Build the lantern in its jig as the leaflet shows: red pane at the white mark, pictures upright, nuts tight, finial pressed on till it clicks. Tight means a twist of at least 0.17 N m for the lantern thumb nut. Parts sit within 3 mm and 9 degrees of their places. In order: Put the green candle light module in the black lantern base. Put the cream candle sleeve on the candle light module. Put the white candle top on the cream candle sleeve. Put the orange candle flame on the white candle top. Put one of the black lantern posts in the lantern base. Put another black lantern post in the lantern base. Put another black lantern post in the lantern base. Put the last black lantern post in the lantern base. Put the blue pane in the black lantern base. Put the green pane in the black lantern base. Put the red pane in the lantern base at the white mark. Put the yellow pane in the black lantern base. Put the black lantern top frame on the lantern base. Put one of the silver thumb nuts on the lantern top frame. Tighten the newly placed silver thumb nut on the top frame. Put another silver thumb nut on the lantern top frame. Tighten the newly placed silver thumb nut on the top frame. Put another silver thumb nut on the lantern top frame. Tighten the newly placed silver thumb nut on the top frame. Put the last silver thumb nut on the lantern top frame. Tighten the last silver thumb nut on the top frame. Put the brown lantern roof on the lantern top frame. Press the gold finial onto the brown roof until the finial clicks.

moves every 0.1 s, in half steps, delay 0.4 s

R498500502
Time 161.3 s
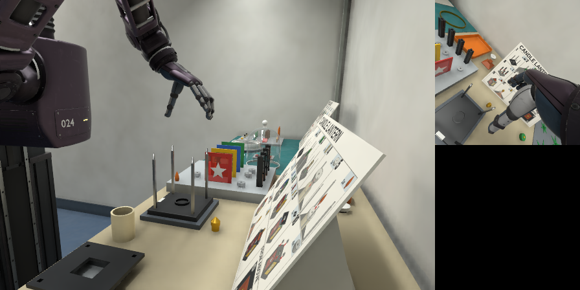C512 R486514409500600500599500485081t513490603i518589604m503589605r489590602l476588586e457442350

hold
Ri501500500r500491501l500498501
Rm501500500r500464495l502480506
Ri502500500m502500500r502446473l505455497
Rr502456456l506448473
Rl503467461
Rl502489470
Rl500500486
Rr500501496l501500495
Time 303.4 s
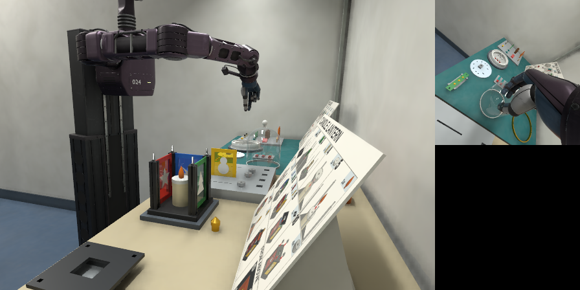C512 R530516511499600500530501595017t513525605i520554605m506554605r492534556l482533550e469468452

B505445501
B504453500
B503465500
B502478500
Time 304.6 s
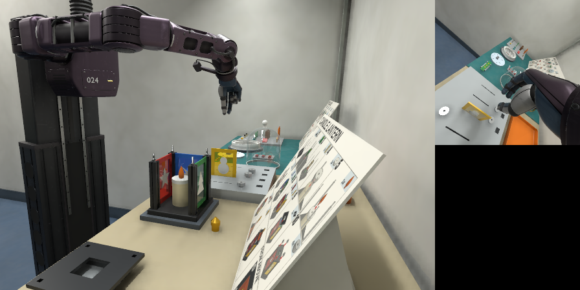C512 R510516472499600500530500595017t513525605i520554605m506554605r492534556l482533550e449468413

R499502503
R498510501e500510500
R498526501e500528500
R498542501e500544500
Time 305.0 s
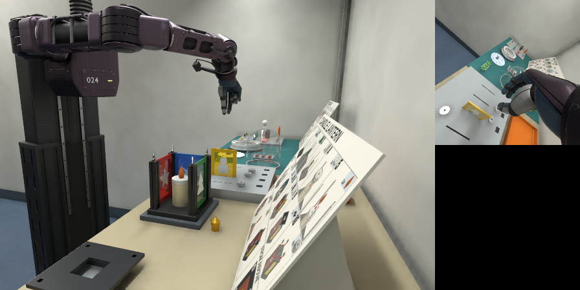C512 R509516471500600500530500595017t513525605i520554605m506554605r492534556l482533550e449468413

R499554503e500554500
R499556503e500552500
R499548503e500544500
R497540502e500540500
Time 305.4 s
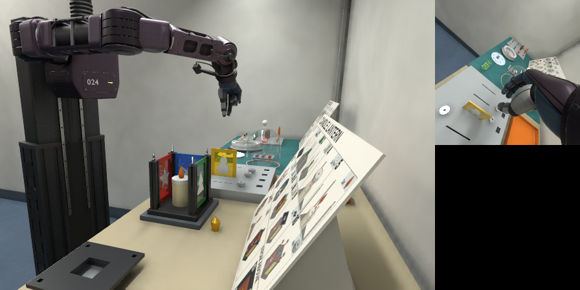C512 R509519471500600500530500595017t513525605i520554605m506554605r492534556l482533550e449470413

R497540502e499542498
R498540501e499544498
R498532501e500538500
hold
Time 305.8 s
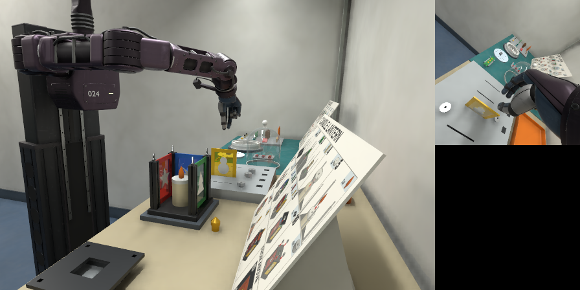C512 R510529471500600500530500595017t513525605i520554605m506554605r492534556l482533550e449481413

hold
R499498503
hold
hold
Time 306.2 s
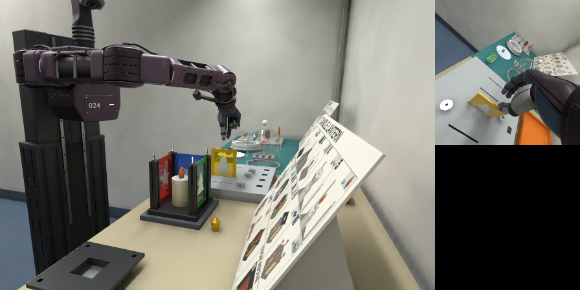C512 R509537471500600500530500595017t513525605i520554605m506554605r492534556l482533550e449489413

hold
R497524499
R496548498e498542497
R496558498e495550496
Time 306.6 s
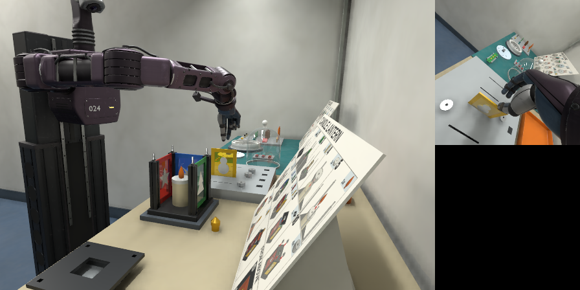C512 R509538471500600500530500595017t513525605i520554605m506554605r492534556l482533550e449490413

R497552499499500498500
R497536502
R497526502
hold
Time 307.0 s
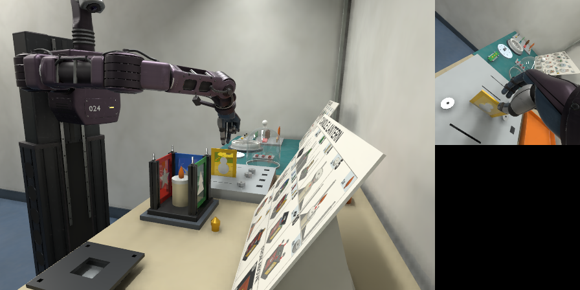C512 R509542471500600500530500596017t513525605i520554605m506554605r492534556l482533550e449493413

hold
hold
Rt500506500i500496500m500495500
hold
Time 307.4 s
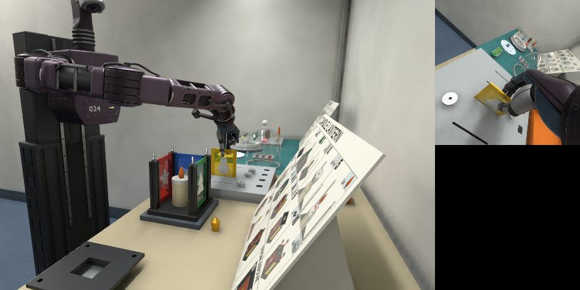C512 R509550470500600500530500596017t513525605i520554605m506554605r492534556l482533550e449499413

Rt500506500i500495500
Rt500506500i500495500m500495500
Rt500505500i500495500m500495500
Rt500506500i500495500m500495500
R499496503t500501500i500495500m499500500
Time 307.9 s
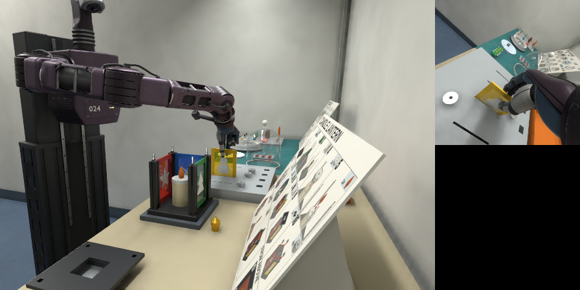C512 R509551470500600500530500596010t513528605i520551605m506551605r492534556l482533550e449499413

R499476503t501510496i499497498m499496498
R498448501t503524488i497490495m499489494r500500498l500500498
R495420496t505536478i496484491m499484490
R492402488t506537476i496482490m498482488r500500497l501500498
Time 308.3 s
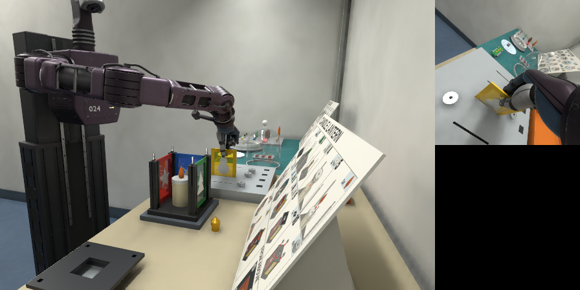C512 R509551470500600500530500596001t513533605i520546606m506546606r492534556l482533550e449499413

R486396478502500499500t505535477i496481490m497482489l501501498e488440474
R481396464r500500498e481438467
R472402449503500501500r500500498l500500498e471444457
R466414434503500501500i495482491r500500498l500500498
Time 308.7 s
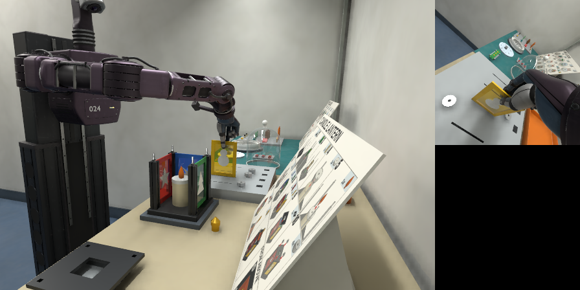C512 R509542470500600500530500595000t513536604i519546605m506546605r492534554l482533549e448494412

R460432421504500499500
R456446414504500499500r500500498l500500498
R453458406
R451466403503500501500i496482490r500500498l500501498e435482437
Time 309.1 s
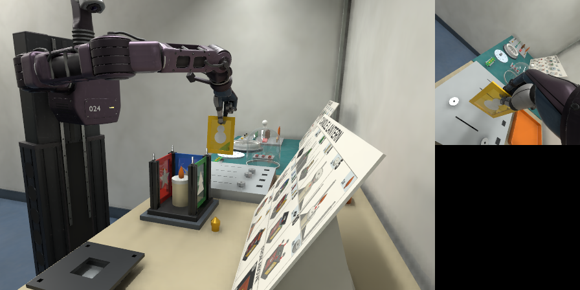C512 R505521463501600501530499595000t513536604i521545605m506546605r492534552l483534547e444483405

R451472403504500499500e431474442
R450472401e427474447
R450472401503500501500t506534478r499501499e430482455
R451474403503500501500e433480463
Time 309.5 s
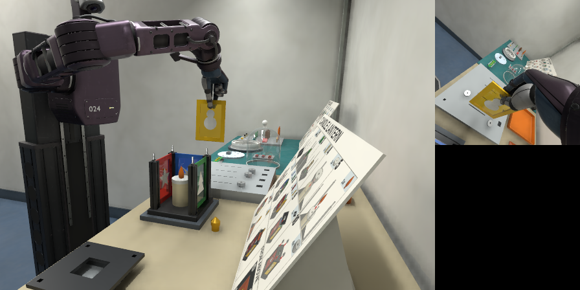C512 R497509446502600503530496595000t513536604i520545605m506546605r492534550l482534544e434479392

R452478405504500499500e436484468
R454486411e442486473
R465514432503502501500e455498479
R479542461e470514484
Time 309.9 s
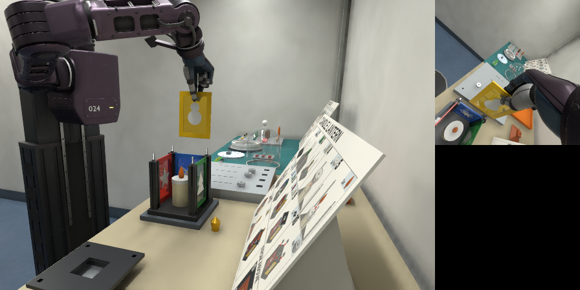C512 R487504426503600506530493595000t512536604i519545605m506546605r492534548l482535543e420475381

R492544484m498482488r500501499
R498528497
hold
hold
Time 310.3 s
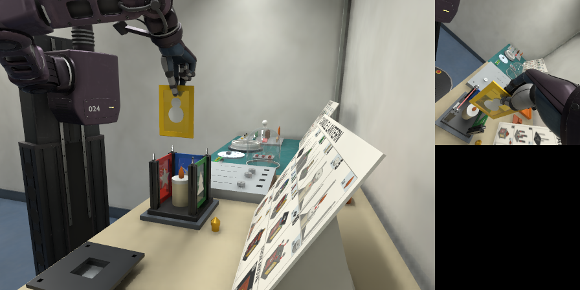C512 R478502408504600509530490595000t513536604i519545605m506546605r491535548l482535543e408472375

hold
hold
hold
R501498504
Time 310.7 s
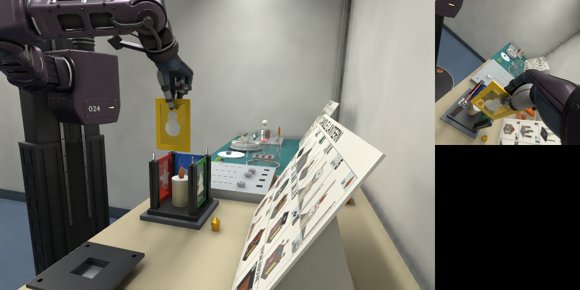C512 R477508405503600509531490595000t513536604i519546605m505545605r491536547l482535543e406475374

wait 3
R498518504499496498500
R498536504499492498500
R497536502
R499522503
R499510503
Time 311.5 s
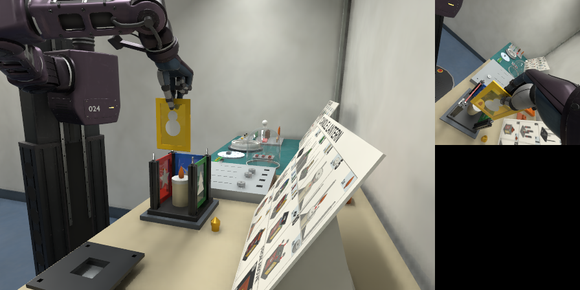C512 R477508405503600509531490595000t513536604i519546605m505545605r491536547l482535543e406475374

hold
Rt505534479i497481490m499482489
hold
hold
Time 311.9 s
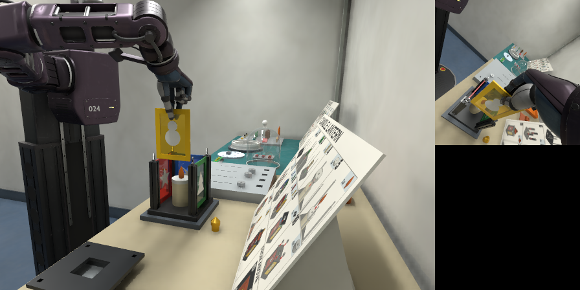C512 R477514405503600509527490596000t513536604i519546605m505545605r491536547l482535543e406479373

hold
R498500501500498500500
R498504501
R499508503
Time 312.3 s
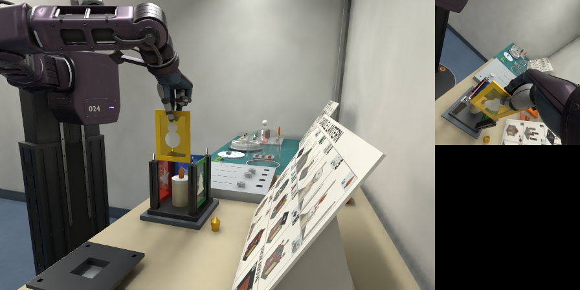C512 R477515405503600509528490596000t512536604i519546605m505545605r491536547l482535543e406479373

R499510503
R499512503
R499508503
R499504503
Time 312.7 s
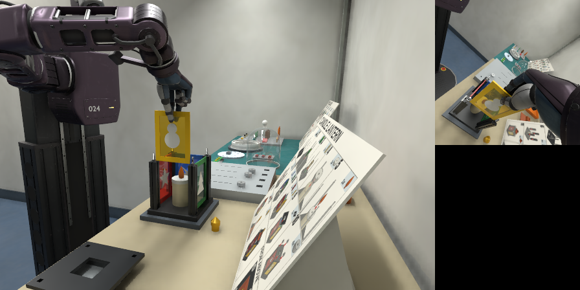C512 R476516405503600509527490596000t512536604i519546605m505545605r491536547l482535543e406479373

hold
hold
hold
R499514503t503528485i497485493m499486492l500501500
